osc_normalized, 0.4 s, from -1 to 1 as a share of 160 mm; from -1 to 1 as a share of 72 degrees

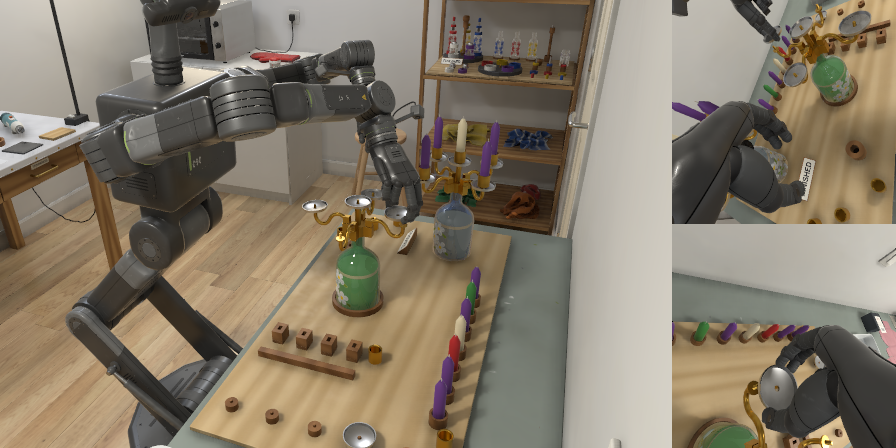R 545 -30 1034, -5 0 -100, 76 -65 -4, 49, tips 14 13 124, 24 76 125, 6 77 125, -10 42 56, -22 42 50. L 380 258 1056, 0 0 -100, -64 76 0, 47, tips 14 -16 124, 24 -78 125, 6 -77 125, -10 -40 66, -21 -39 60. Base. Camera 805 -1046 1571, -32 82 -48, 93 36 -2

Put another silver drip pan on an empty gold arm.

[0.021, 0.041, -0.019, -0.019, 0.008, 0.000, 0.29, 0.000, 0.000, 0.000, 0.000, 0.000, 0.000, 0.000, 0.000, 0.000, 0.000, 0.000, 0.000, 0.000, 0.000, 0.000, 0.000, 0.000, 0.000, 0.000, 0.000, 0.000, 0.03, 0.000, 0.000, 0.000, 0.000, 0.000, 0.000, 0.000, 0.000, 0.000, 0.000, 0.000, 0.000, 0.000, 0.000, 0.000, 0.000, 0.000, 0.000]
